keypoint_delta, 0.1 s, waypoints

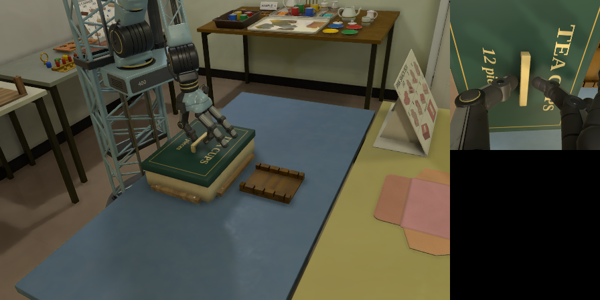R -137 644 1139, 7 100 -4, 88 -8 -48, 23, tips 0 -24 175, 30 119 162, 0 22 177, -30 115 164. Base. Camera 767, -4 52 85, 100 8 0

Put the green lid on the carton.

R500500500496500502504499498t500498500i500505495m500502500r500508494 B500500500
